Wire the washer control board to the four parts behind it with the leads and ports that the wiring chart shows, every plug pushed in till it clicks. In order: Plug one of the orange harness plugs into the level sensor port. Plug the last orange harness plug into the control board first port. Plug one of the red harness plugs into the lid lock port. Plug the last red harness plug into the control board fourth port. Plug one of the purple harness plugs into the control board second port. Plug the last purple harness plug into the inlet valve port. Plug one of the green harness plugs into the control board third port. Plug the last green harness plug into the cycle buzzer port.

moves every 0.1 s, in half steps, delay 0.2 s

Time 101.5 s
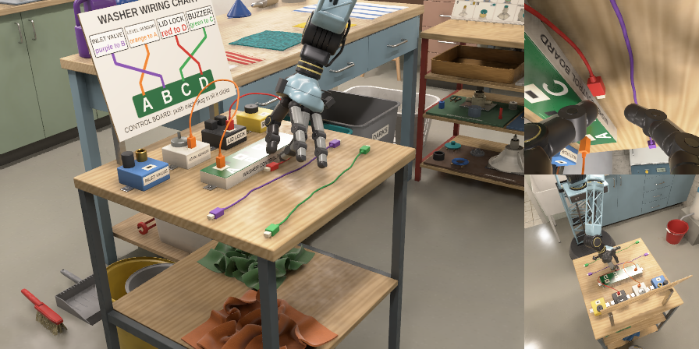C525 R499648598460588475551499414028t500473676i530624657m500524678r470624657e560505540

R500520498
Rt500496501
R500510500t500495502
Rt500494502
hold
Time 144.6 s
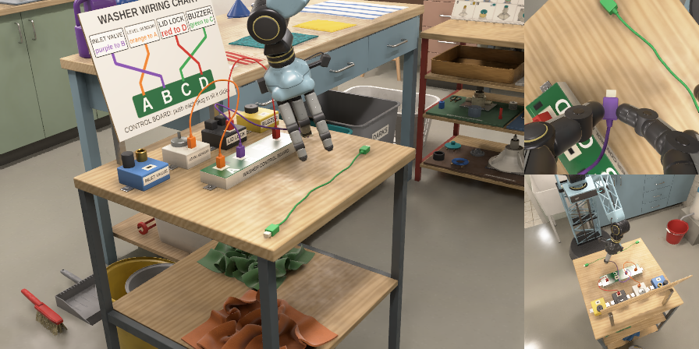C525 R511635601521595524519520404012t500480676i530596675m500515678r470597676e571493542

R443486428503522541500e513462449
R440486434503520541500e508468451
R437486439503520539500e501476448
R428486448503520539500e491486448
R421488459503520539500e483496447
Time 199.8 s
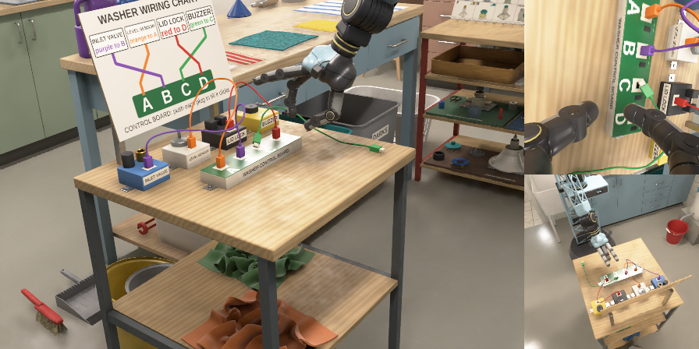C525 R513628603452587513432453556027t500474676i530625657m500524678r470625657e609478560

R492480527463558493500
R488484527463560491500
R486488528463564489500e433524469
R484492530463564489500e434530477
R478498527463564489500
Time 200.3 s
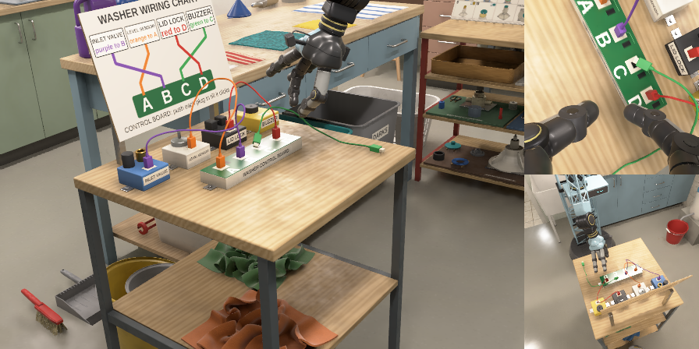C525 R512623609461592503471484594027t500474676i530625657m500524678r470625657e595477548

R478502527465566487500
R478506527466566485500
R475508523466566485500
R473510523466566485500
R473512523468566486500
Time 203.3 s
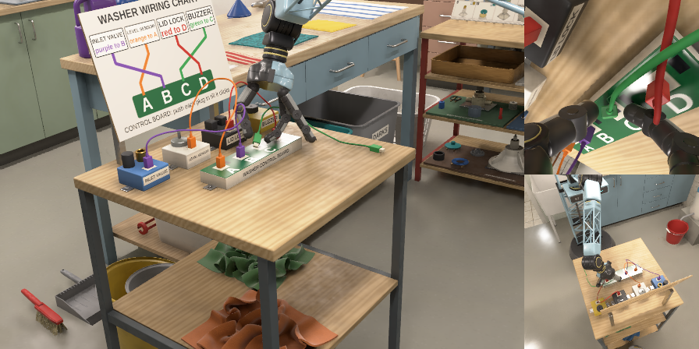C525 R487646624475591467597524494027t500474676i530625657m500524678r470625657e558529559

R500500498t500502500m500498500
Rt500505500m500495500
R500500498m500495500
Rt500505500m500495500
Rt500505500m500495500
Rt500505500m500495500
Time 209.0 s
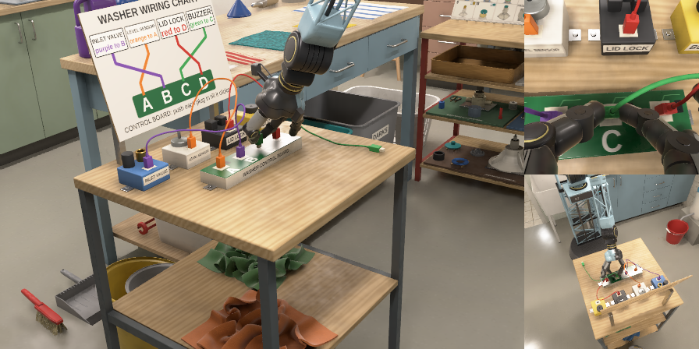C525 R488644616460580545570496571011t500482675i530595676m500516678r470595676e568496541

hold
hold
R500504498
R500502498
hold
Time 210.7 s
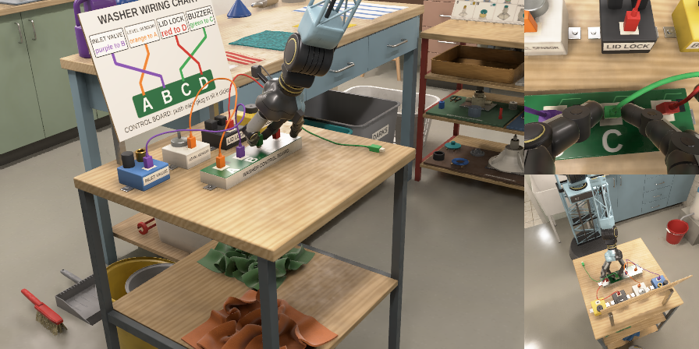C525 R488645616460580544570496571020t500477675i530596675m500521678r470596675e568496542

R504496502501494490500t500500501i500520488r500516490
R502494502503494490500i500517488r500516489
Ri500513491r500513490
Rt500499500i500508494
Rr500503497
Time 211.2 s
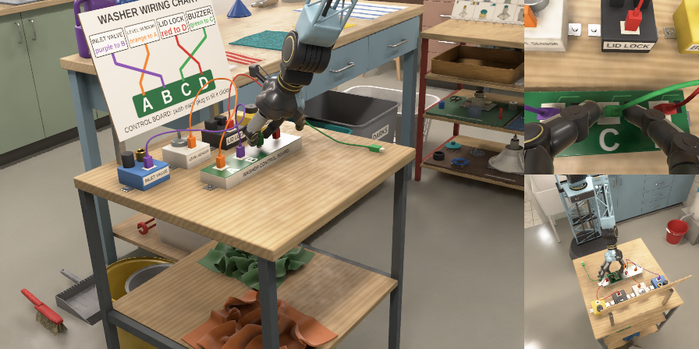C525 R488645616462581544568492573024t500475676i530616663m500523678r470615665e565496537

Rr500504496
hold
hold
Rt500504500m500496500r500504497
Rt500505500m500495500
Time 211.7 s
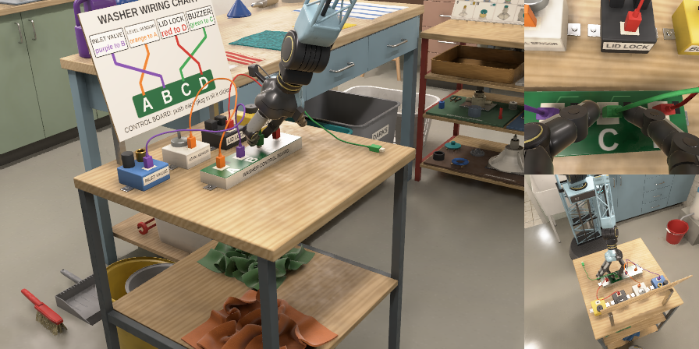C525 R488645617463581544568491573025t500475676i530624657m500523678r470621660e564497536

Rt500505500m500495500
Rt500505500m500499500
Rt500505500
Rt500501500m500498500
Rt500508496i500499501m500484494r500497503
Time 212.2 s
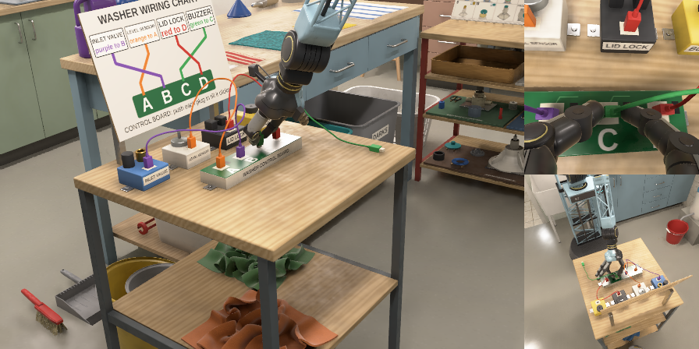C525 R489645617463581545568491573016t500480676i530624657m500520679r470625657e564497536

Rt500517492i500495504m500470486r500493506
Rt500524488i500491507m500462479r500493506
Ri500492506m500463481r500492506
R502498500t500523489i500492506m500464481r500492506
R504498502i500492505r500492506
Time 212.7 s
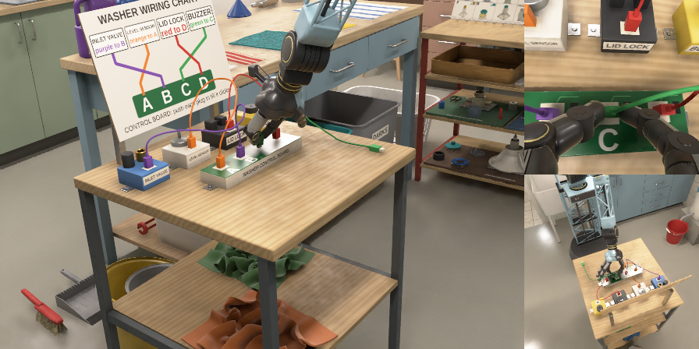C525 R488645617463581544568491573011t500482675i530617663m500517677r470618662e564497536

Ri500492505r500492505
R502500502i500492505r500492505
R500500500i500492505r500492505
R500502498i500492505r500492505
R498504498i500492504
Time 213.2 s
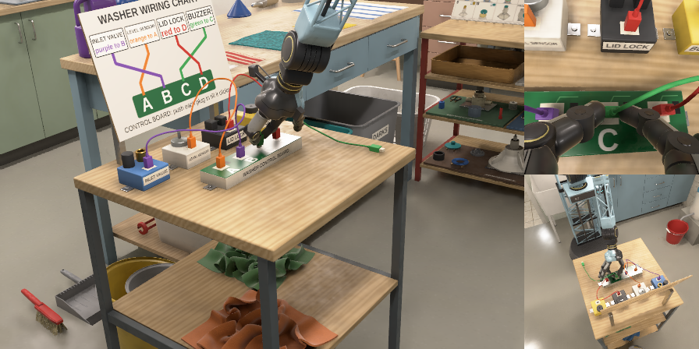C525 R488645617462581544568491573011t500482675i530607670m500517677r470607670e565497537

R498506498
R500510500
R500514500i500497501
R500516500
R500518500
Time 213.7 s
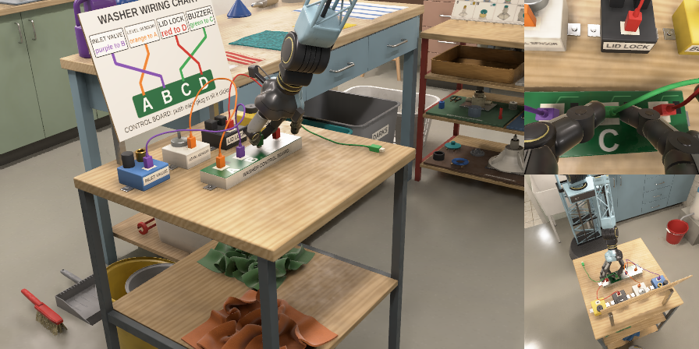C525 R488645617462581545568491573011t500482675i530597675m500517677r470600675e564497536

R500520500
R500518500
R500512500
R500506498
R500504498
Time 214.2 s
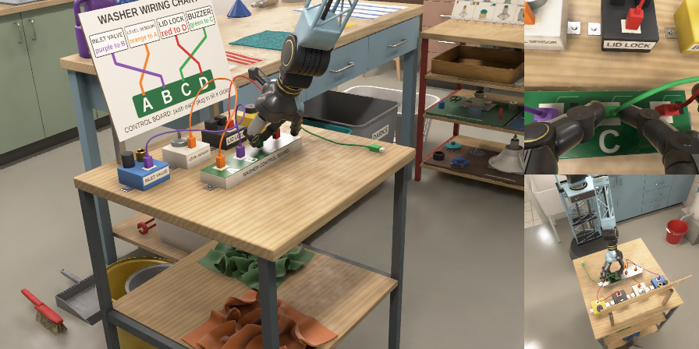C525 R488647617462581545568491573011t500482675i530595676m500517677r470600675e564498538

hold
R500504500
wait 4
Rt500517492i500506498m500471486r500505497
Rt500504498i500516491m500489495r500513492
Rt500493501i500526484m500504500r500522485
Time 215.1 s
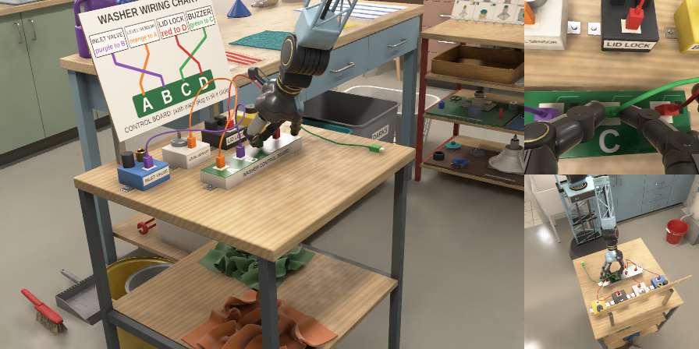C525 R488646617463581545568491573011t500482675i530595676m500517677r470600675e564498537

R500504498t500492501i500522485m500508501r500519486
Rt500491501i500515488m500509501r500511491
Rt500494501m500506501r500505495
Rt500498500i500505496m500502500r500505496
Ri500503497r500503497
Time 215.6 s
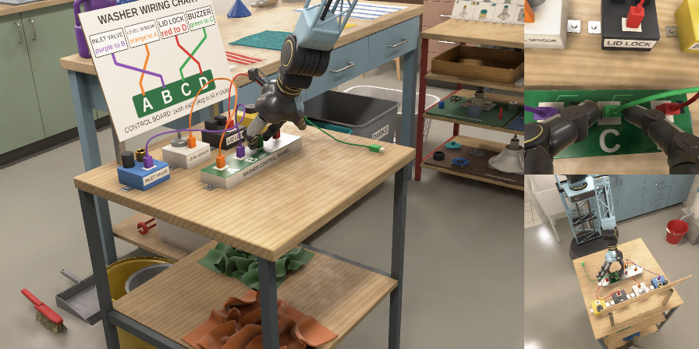C525 R488647616463581545568491573027t500474676i530621661m500524678r470620661e564498537

R502496496r500503497
R509492493i500505496r500505496
R516486486i500505496r500503497
R524484483
R543478481498500500500i500503497r500505496
R565474482494500497500r500505496
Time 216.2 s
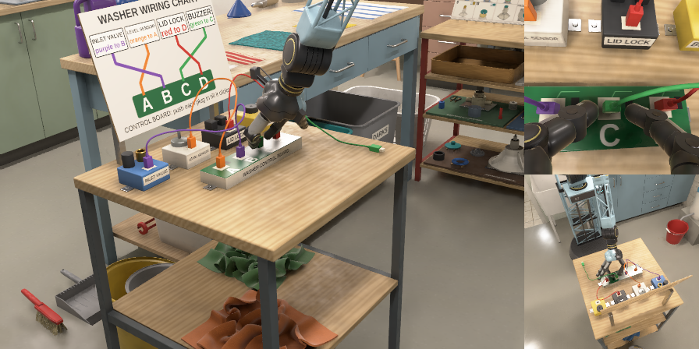C525 R490646615463581544568491573028t500473676i530622660m500525678r470621661e566496537

R583468495482496496500
R594470508469492490500r500503497
R594472522458490484500
R586476523454486480500
R578480522455486474500r500501499e517504526
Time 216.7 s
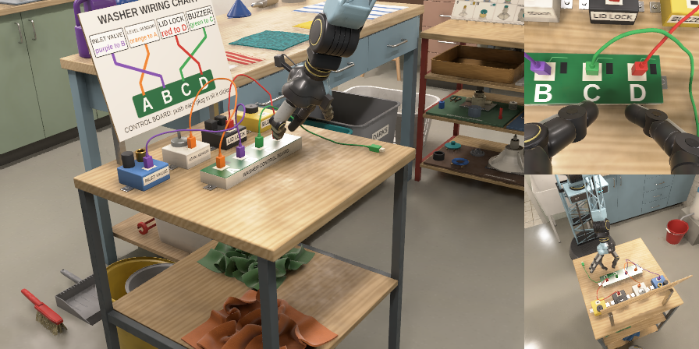C525 R504640612464585538567495574028t500473676i530625657m500525678r470623658e580485542

R576484524458486468500
R574488522461488461500
R570496519463490455500
R566502519466494449500
R566510521467496445500
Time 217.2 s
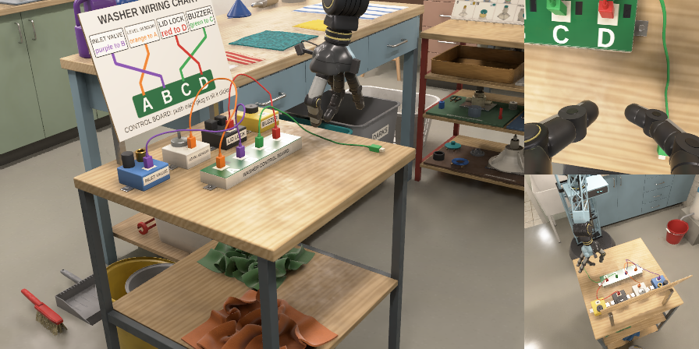C525 R526635617481598501559510580028t500473676i530625657m500525678r470624657e583486548

R564518518469498444500
R564526518471500442500
R564534518475500446500
R562542518478502451500
R549546514484502466500
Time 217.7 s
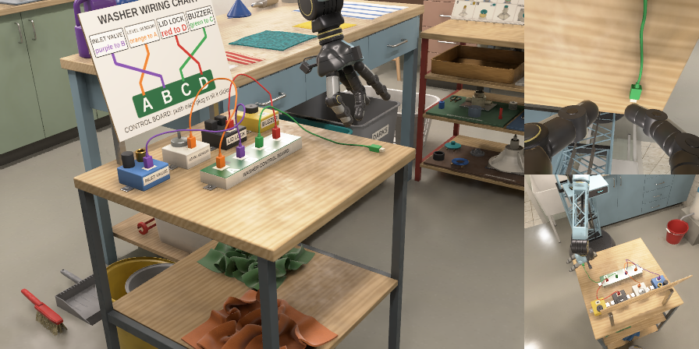C525 R545637621529592472561505579028t500473676i530625657m500525678r470624657e569507556

R531546508490500481500
R516530504
hold
hold
R500500500
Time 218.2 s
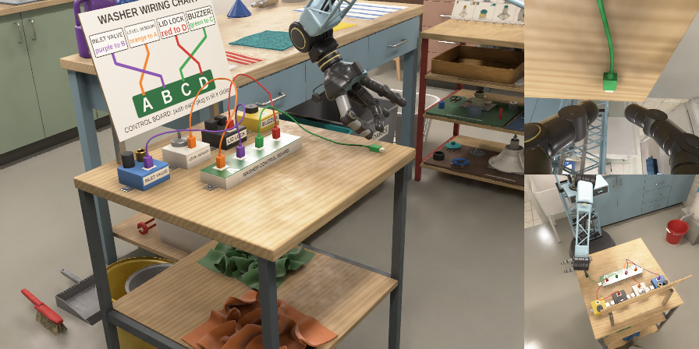C525 R556647624550578461562499578028t500473676i530625657m500525678r470624657e564527565

R500502500
R500514498
R499528496500502500500
R498536498
R500534500
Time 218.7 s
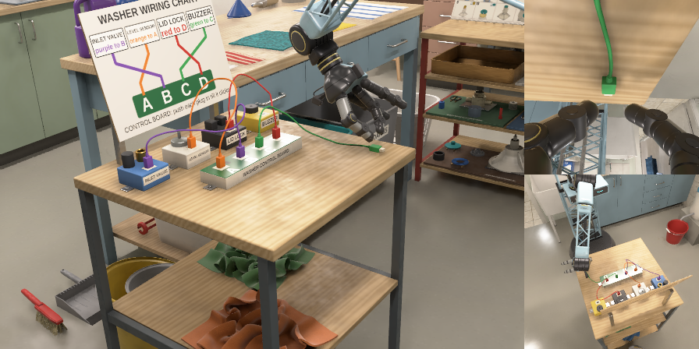C525 R556649624550578461562499578028t500473676i530625657m500525678r470624657e563528565

R500526500
R500518500
R500510500
hold
R500504498
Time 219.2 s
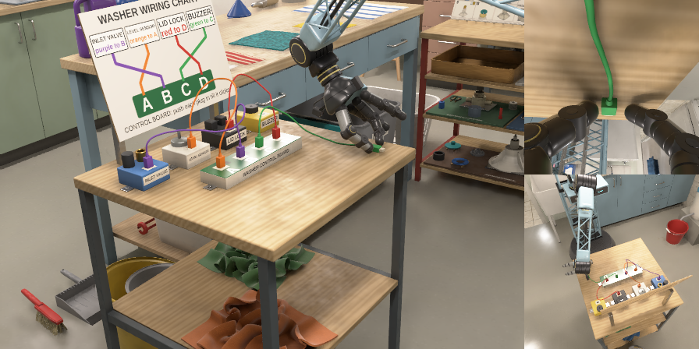C525 R556655624550577461563499578028t500473676i530625657m500525678r470624657e562533566

hold
Rm500499500
Rt500504500m500496500
R502502498
R502500498m500495500
Rt500504500m500495500
R500502498t500504500m500495500
R500506498t500504500m500495500
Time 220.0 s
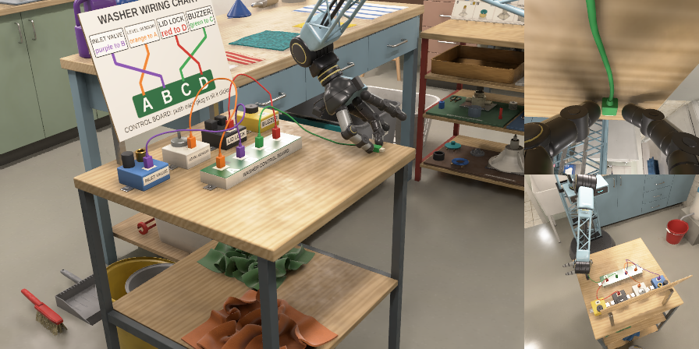C525 R556655623549578461563500578022t500476675i530625657m500521678r470624657e562533566

Rt500504500m500495500
R502508500t500499500m500499500
Rt500502499i500498502m500495498r500498502
R502508500502500498500t500506498i500493506m500491496r500493506
R502502500i500493506m500491496
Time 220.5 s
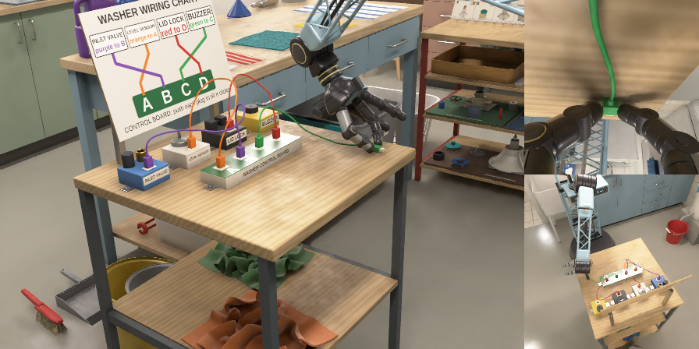C525 R556655623549578461563500578015t500478676i530625657m500517679r470624657e562533566

R502496500i500492506r500492506
R502488500i500492506r500492506
R498480500t500505499i500492506m500496499r500492506
R496472501t500503499i500492505m500498499r500492505
R495468505i500493504r500494504
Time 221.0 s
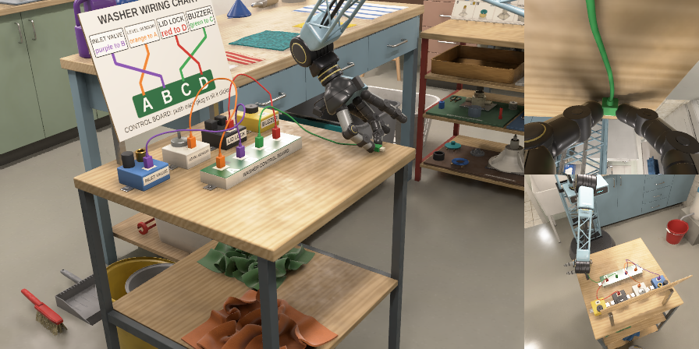C525 R556655623550578461563499578013t500479675i530615664m500515677r470615665e562532566

R497476506t500502499i500496502r500497502
Ri500500501m500496499
Ri500502499r500501499
hold
Ri500502498r500502499
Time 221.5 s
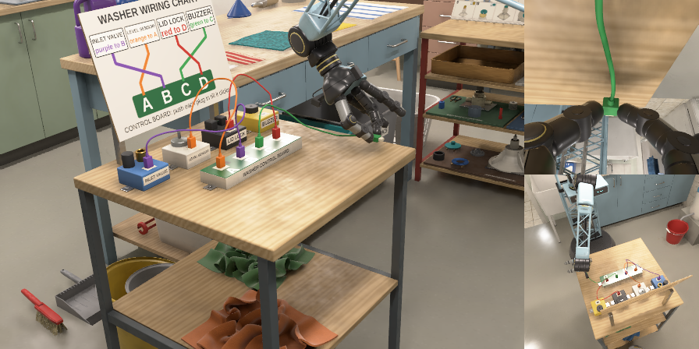C525 R555649624550578462563499578014t500479675i530607670m500516678r470607670e563529565

R500498500t500503499i500501499m500495498
R493486507502500502500t500504499i500498501m500494498r500498501
R484468516505498507500i500495503
R468456530514498516500i500494503r500496502
R454454540521496525500t500504499i500495503m500494498r500495503
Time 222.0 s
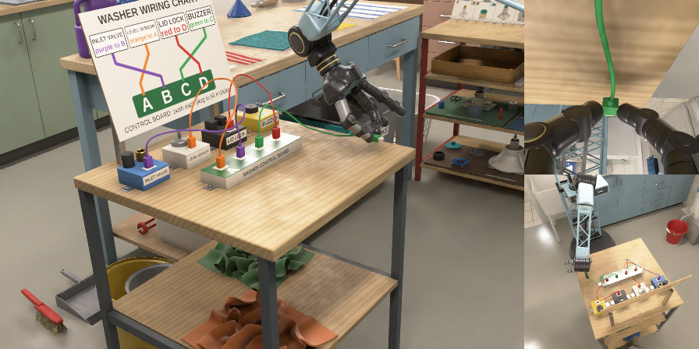C525 R555648624550578462563499578014t500479675i530609669m500516678r470609669e563529565

R449460550526494532500t500505499i500496502m500493498r500495503
R449470552530494536500t500506498i500495503m500491497r500494503
R451476550531494538500t500507497i500495503m500490496r500494503
R454480546533494541500t500508497i500495503m500488495r500495503
R456482545533496543500t500509497i500496502m500487495r500496502
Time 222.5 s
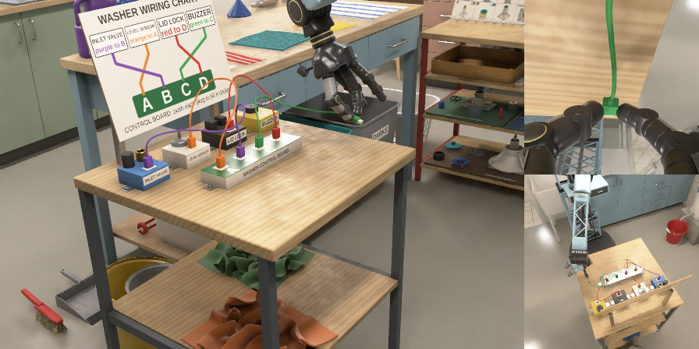C525 R544639635532592479560498580013t500479676i530601673m500516678r470602673e567516561

R456484545533496545500t500509497m500485494r500497501
R458486545533498545500i500498501
R458490543533498543500t500510497r500499500
R460494543533500543500
R460496543531500542500
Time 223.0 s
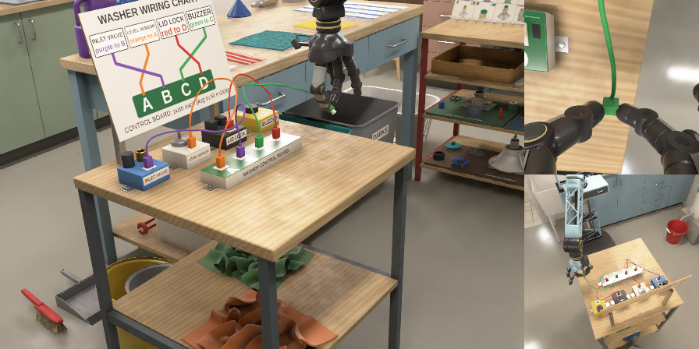C525 R531635648497600505558497582012t500480675i530596676m500515678r470595676e577500559

R465498538527500540500
R468500532524500533500
R470502528520502529500
R470502526519502527500
R472504527517502524500
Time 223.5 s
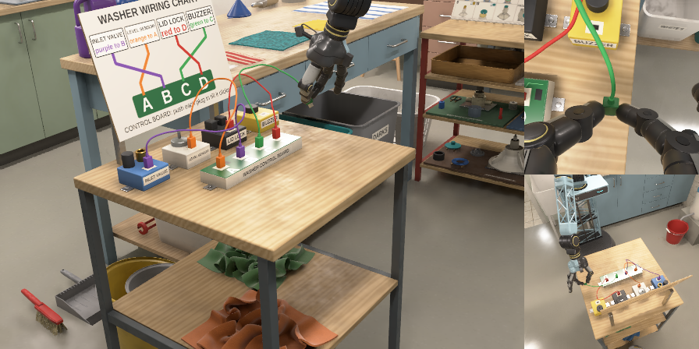C525 R521633659465589529558496581011t500480676i530595676m500515678r470595676e591494566

R473504525515500524500
R466506526515500524500
R457506533519502527500e595570593
R445510537519502527500e576586586
R434514530515502522500t500509497m500486495e534582563
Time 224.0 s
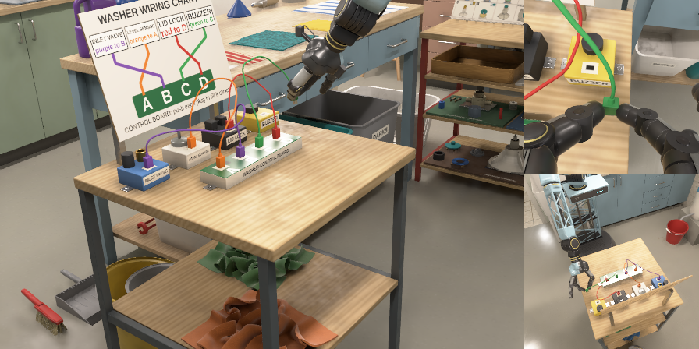C525 R513634666449576541560497580011t500480676i530595676m500515678r470595676e609500583

R431514519508500515500t500506498e497566538
R441514500505500509500t500497502i500530480m500507504r500530481e480542518
R459512491t500500502m500504504
R476510487t500501502m500501503
R483506488t500503501i500508493
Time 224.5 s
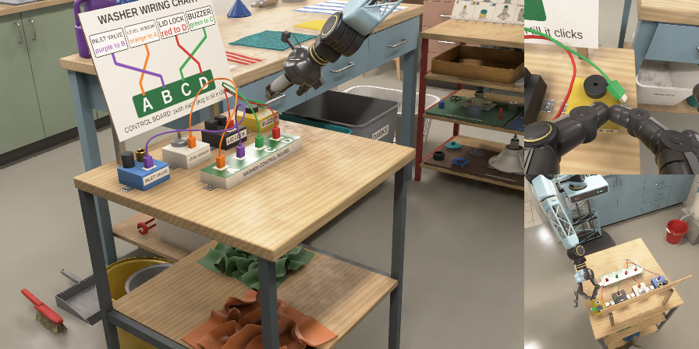C525 R497637672440563549561497579000t500486674i530601674m500506675r470601673e613516594

R487506490t500504500m500497500
R491504493t500505500
Rt500506500m500494500
R500500498t500506500
Rt500507499m500494499
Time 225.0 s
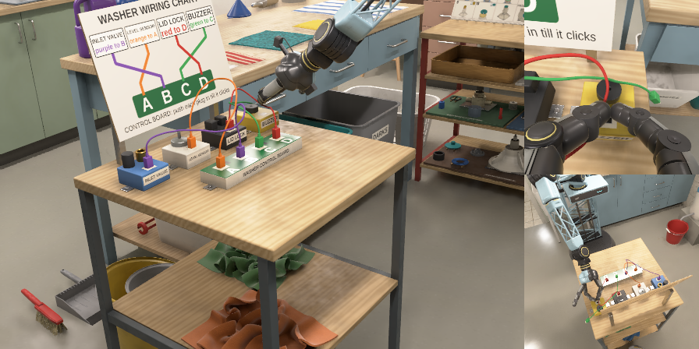C525 R493638669440562550562497579000t500488676i530624657m500508679r470624657e610517594

Rt500506497i500499501m500491496
Rt500511495i500496504m500484492r500496503
Rt500514493i500493506m500478489r500492507
Ri500492506
Ri500492506r500492506
Ri500492506r500492506
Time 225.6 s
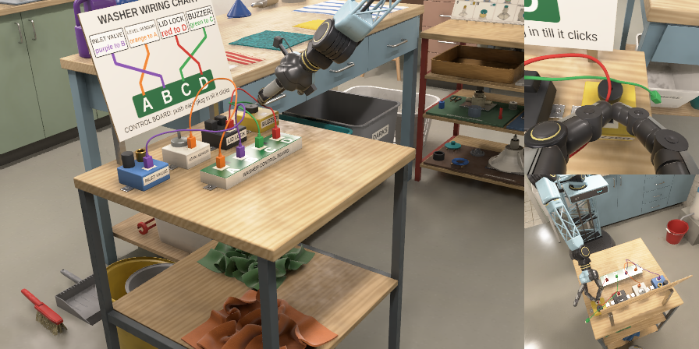C525 R493638669440562550562497579000t500490677i530623659m500507680r470622659e610517594

Ri500492505r500492505
Ri500492505r500492505
Ri500492505r500492505
Ri500492505r500492505
Ri500492505r500493504
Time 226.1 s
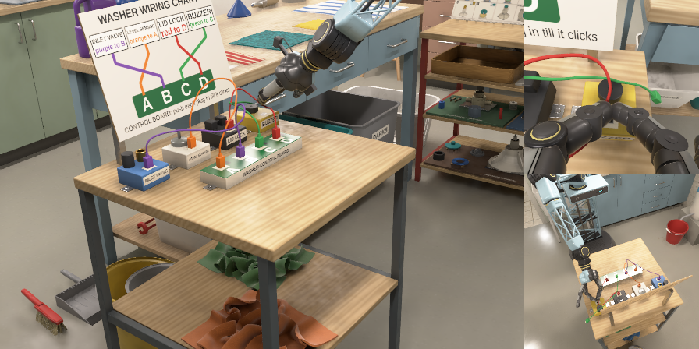C525 R493638669440562550562497579000t500490677i530608669m500507680r470609669e610517594

Ri500491504
hold
Ri500495502r500498501
Rr500498501
hold
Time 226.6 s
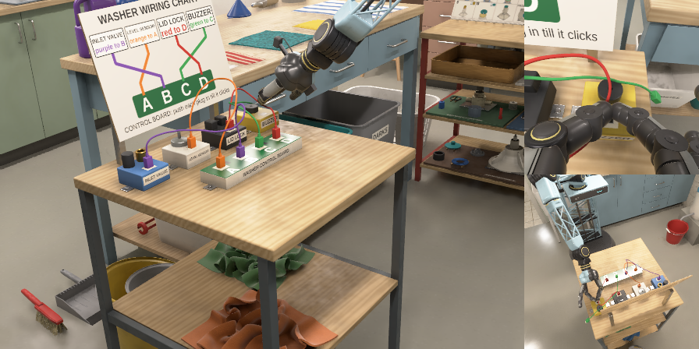C525 R493638669440562550562497579000t500490677i530596675m500507680r470600674e610517594

Rr500498500
hold
Rr500498501
Rr500498501
hold
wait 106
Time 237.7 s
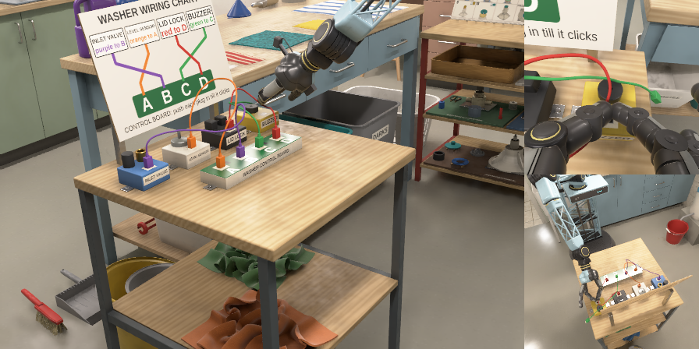C525 R493638669440562550562497579000t500490677i530594676m500507680r470595676e610517594

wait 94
R511494506i500501500m500479490
R525488511500498498500t500507496i500507497m500487493r500506497
R542484518501486492500t500494498i500519489m500503497r500517491
R550482519502472486500t500485499i500522486m500515498r500522487
R554484519505458478500t500484500i500520487m500517500r500519487
R553488515506448472500i500512491m500514501r500514489
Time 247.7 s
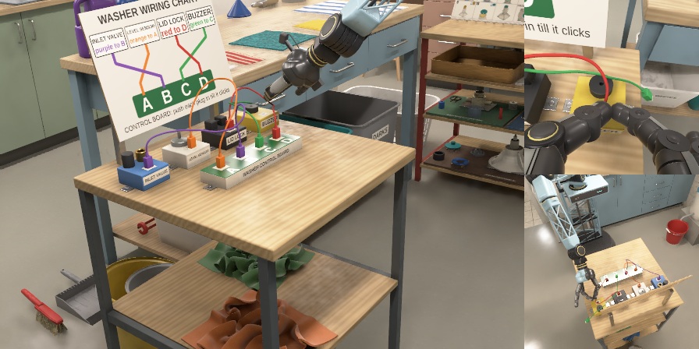C525 R499636671439564546557494582000t500488676i530606670m500509678r470606671e614516594

R547496510504442468500t500494500i500508493r500510492
R545498510504442466500r500506495
R541502507504442466500
R538506505506440467500
R538510505507440465500
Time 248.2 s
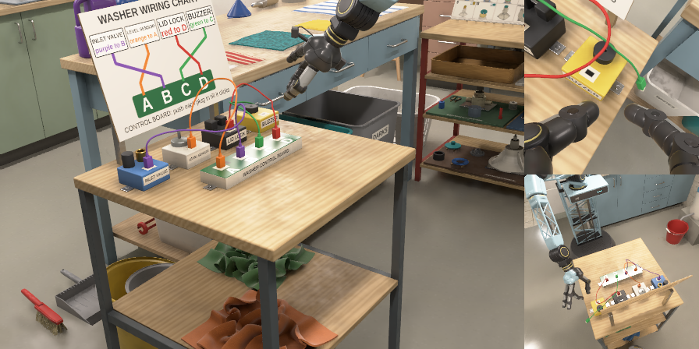C525 R511635674441578522511481597027t500474676i530624657m500525678r470625657e623514597

R538512505505440464500
R534514502505440464500
R532520502504440466500
R534526504506440467500
R534532504506444467500
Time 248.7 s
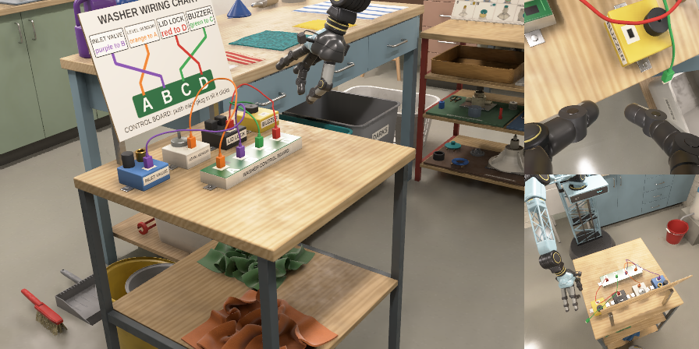C525 R521638675461592500454480587028t500474676i530624656m500525678r470625657e619521599

R528536506506454472500
R517534506503466478500
R511524506502482486500
hold
R500500498
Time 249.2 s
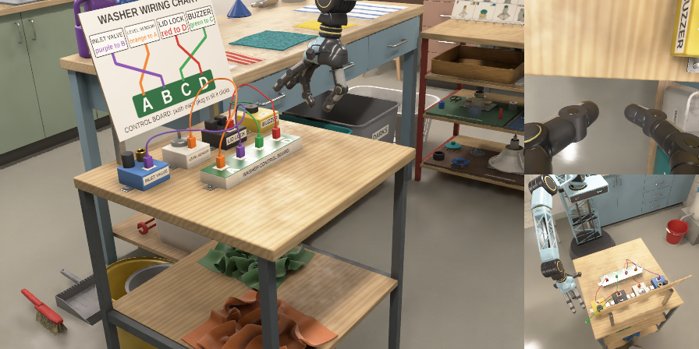C525 R529646676484599493420492560028t500474676i530624656m500525678r470625657e610532600

hold
B501500500
B508500500
B522500500
B538500500
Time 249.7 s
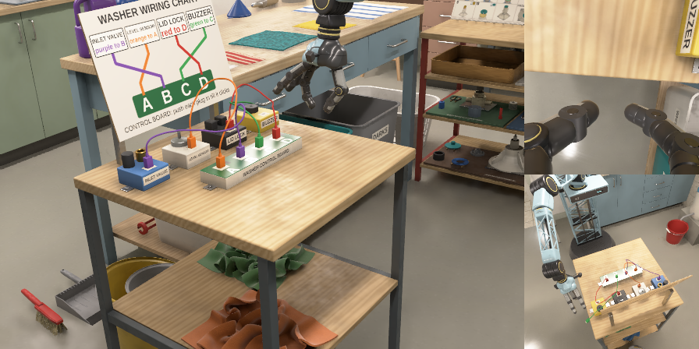C525 R529647676486599493420492559028t500474676i530624656m500525678r470625657e608533600

B550500500
B558500500
B560500500
B558500500
B551500500
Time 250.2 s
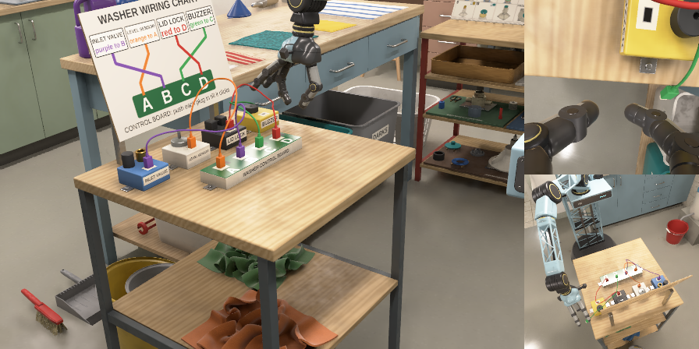C525 R510646689486599494420492559028t500474676i530624656m500525678r470625657e592533611

B539500499
B523500500
hold
hold
hold
